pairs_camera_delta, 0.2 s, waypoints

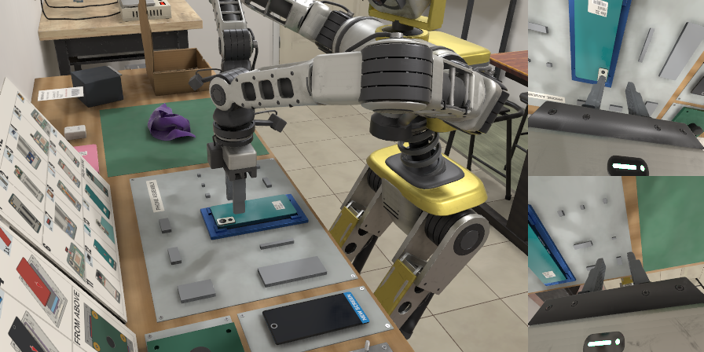R -58 -83 1176, -1 87 50, -31 -47 83, 40. L -51 43 957, -1 87 50, 30 48 -83, 37. Base. Camera 596, 0 -87 -50

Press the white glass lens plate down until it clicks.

R: position x=+0 y=+0 z=+0 rotation rx=+0.1 ry=+0.0 rz=+0.0 | L: position x=+32 y=+11 z=-38 rotation rx=+0.0 ry=+0.1 rz=-0.1 grip=+3 | base forward=+0 left=+0 turn_left=+0.0
